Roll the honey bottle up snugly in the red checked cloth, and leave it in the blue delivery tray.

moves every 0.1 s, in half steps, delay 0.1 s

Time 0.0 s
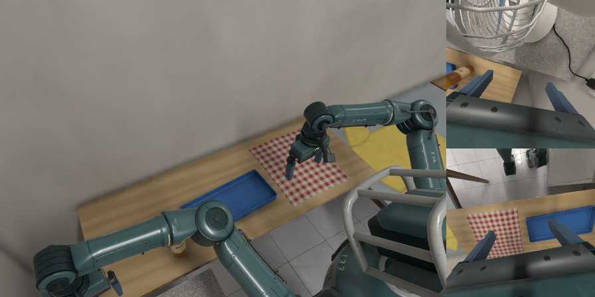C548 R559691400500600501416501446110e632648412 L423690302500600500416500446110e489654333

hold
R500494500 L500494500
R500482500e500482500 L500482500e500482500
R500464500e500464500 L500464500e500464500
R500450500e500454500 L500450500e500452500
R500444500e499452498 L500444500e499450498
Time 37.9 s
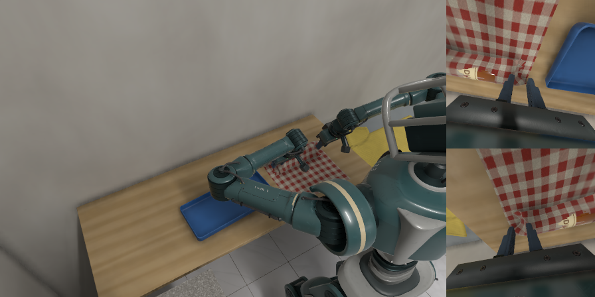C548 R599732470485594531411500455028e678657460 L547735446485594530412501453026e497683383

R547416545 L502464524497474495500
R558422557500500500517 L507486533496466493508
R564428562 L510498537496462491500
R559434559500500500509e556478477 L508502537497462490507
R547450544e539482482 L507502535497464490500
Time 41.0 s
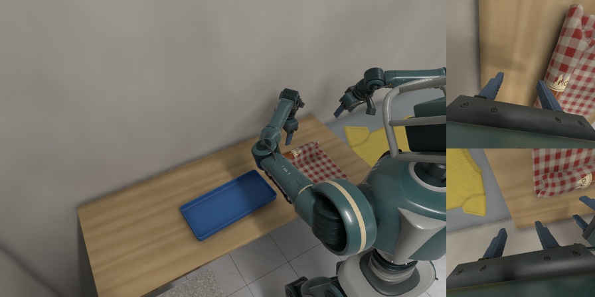C548 R617707488484594531411500455060e698648452 L558743483500600500545500411069e532689413

L504542491
L508514483
L512492476
L513476472
L515470469
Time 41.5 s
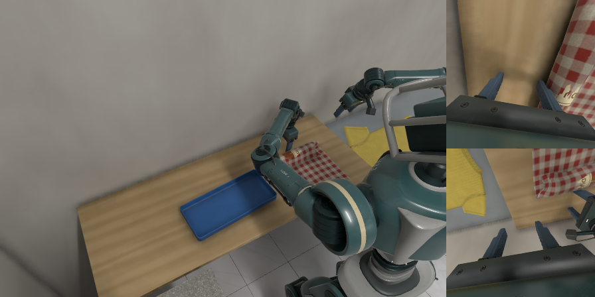C548 R617707488484594531411500455060e698648452 L560748479500600500545500411069e529692410

L516470465
L518472460
L521476455e477510483
L521480455
L523486455
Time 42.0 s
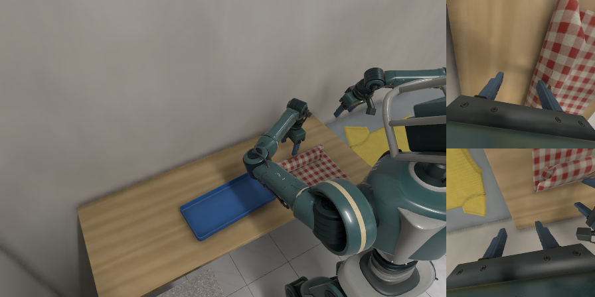C548 R617707488484594531411500455060e698648452 L565741469500600501545501411069e523693407

L523490453
L524496450
L522498451
L523502455
L520504458
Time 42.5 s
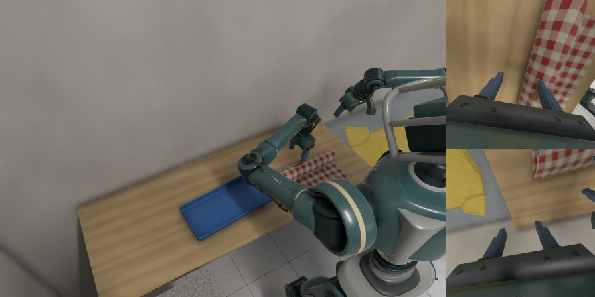C548 R617707488484594531411500455060e698648452 L571739457500600500545500411069e520695403

L519506462
L516510467
L515514469
L510512477
L505500486
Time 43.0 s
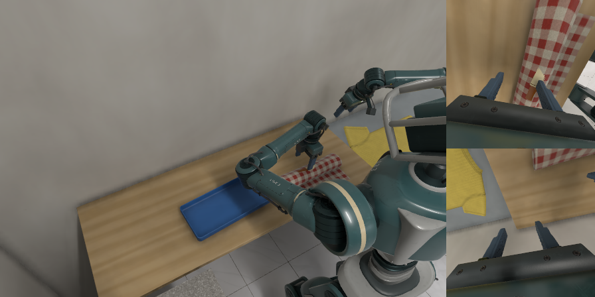C548 R617707488484594531411500455060e698648452 L576739448500600500545500411069e518697402

L497486503e495482503
L484478533e495462512
L472480557
L467500571
L468522568
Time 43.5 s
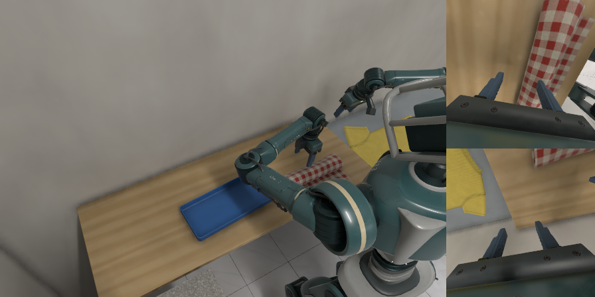C548 R617707488484594531411500455060e698648452 L573736455500600500545500411069e519691404

L481548544
L493564514
L505560495
L506544490
L508516483
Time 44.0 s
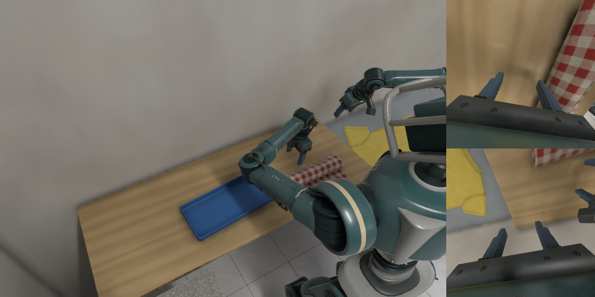C548 R617707488484594531411500455060e698648452 L569748462500600500545500411069e521695404

L510494475
L513476472
L515470469
L516470467
L517474462
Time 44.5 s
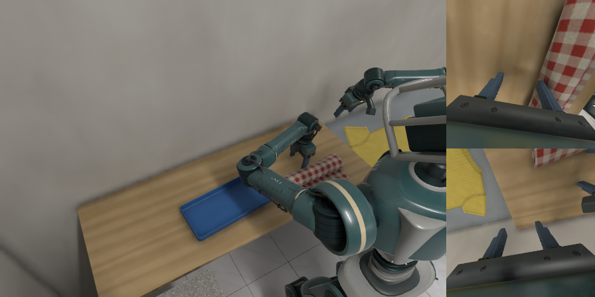C548 R617707488484594531411500455060e698648452 L573745455500600500545501411069e519695402

L520476458
L521480455
L523486455
L523490453
L523494453
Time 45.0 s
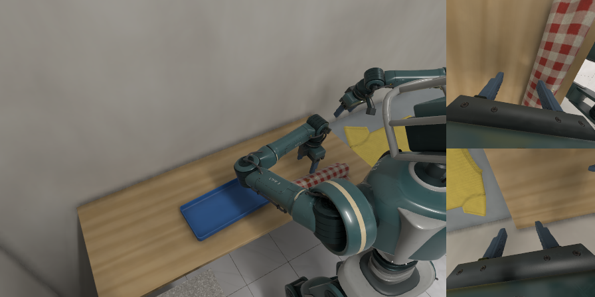C548 R617707488484594531411500455060e698648453 L578740444500600501545501411069e517695401

L523498453
L521500455499500498500
L520504458
L519506462
L518508466e502502501
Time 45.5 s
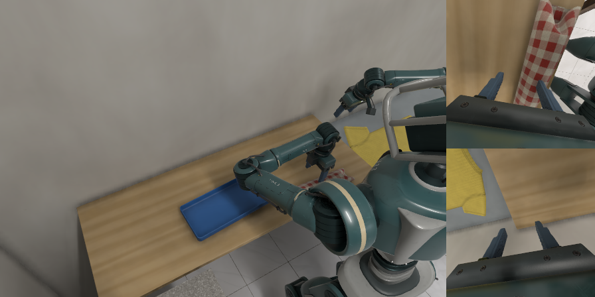C548 R617707488484594531411500455060e698648453 L584739433501600501545500411069e517697400

L517514469e499492504
L515518471e501494504
L512528474
L512532476500500500500
L508536483
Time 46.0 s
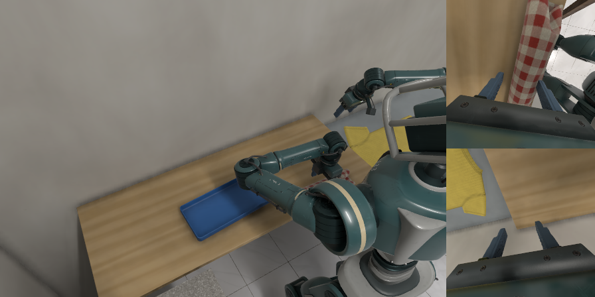C548 R617707488484594531411500455060e698648452 L588744425500600500545500411069e517698400

L504534493
L501522498
hold
hold
L500500500500500500493
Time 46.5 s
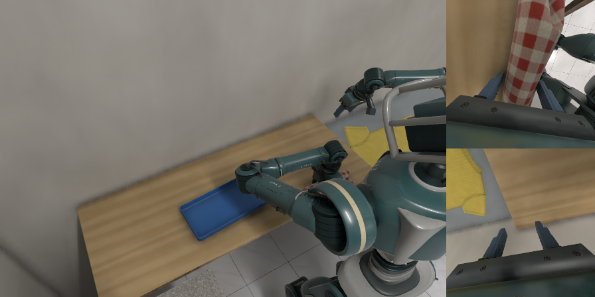C548 R617707488484594531411500455060e698648452 L589749423500600500545500411069e518700399

hold
hold
L500500500500500500493
hold
L500498500500500500493
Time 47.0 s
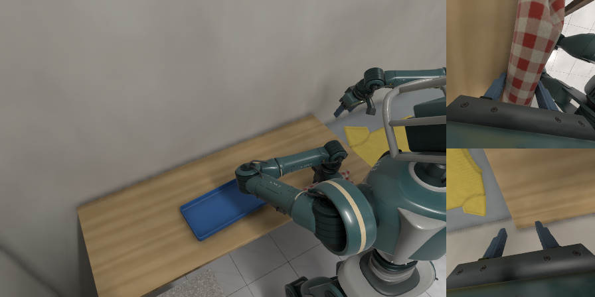C548 R617707488484594531411500455060e698648452 L589749423500600500545500411055e518700399

hold
L501500502500500500493
hold
hold
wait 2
L495482505
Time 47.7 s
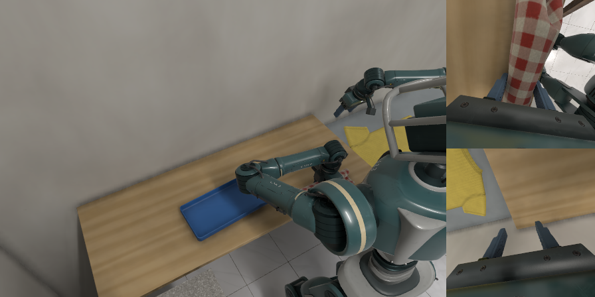C548 R617707488484594531411500455060e698648452 L589749423500600500545500411051e518700399

L493462512
L489434520
L484412525
L471404524e481426513
L458410519e467424500
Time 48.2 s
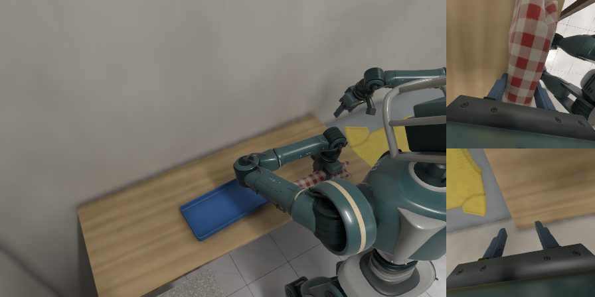C548 R617707488484594531411500455060e698648452 L585732428501600500545500411051e515690402

L432440501500498500500e449452470
L412472480e430480440
L401494468501496502500e423492421
L398502465e427492410
L400506464e433492402
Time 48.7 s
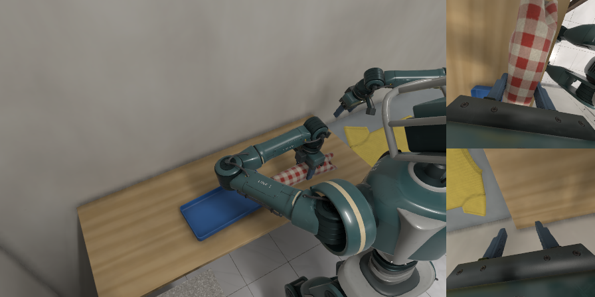C548 R617707488484594531411500455060e698648452 L563725423500600500547500412051e499683386

L402506464500498500500e442488397
L399506462500496500500
L400504464
L400504464498496501500
L402504464
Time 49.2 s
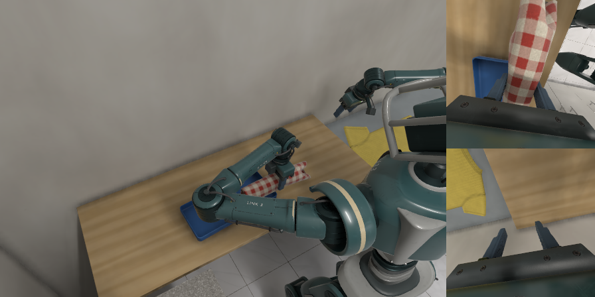C548 R617707488484594531411500455060e698648452 L537727413501600500549500413051e486679358

L402504466
L402504466501498502500
L404504467501496502500
L411504470
L432502477500498500500
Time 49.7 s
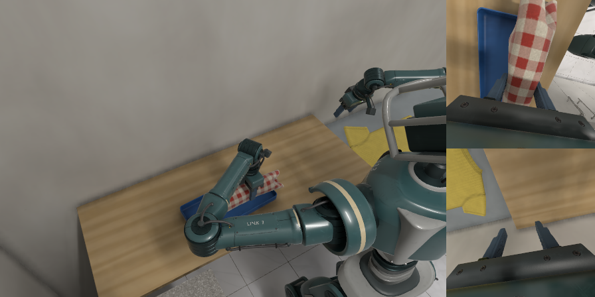C548 R617707488484594531411500455060e698648452 L512729404501600500551500414051e485674334

L455500485
L478498493
hold
hold
hold
hold
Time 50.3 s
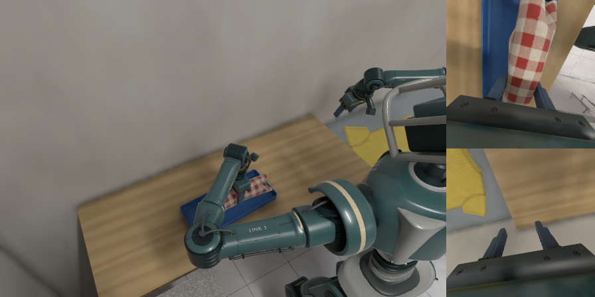C548 R617707488484594531411500455060e698648452 L505729402500600500552500414051e486672329

L499514498
L495530495
L490546494
L489552499
L486546510
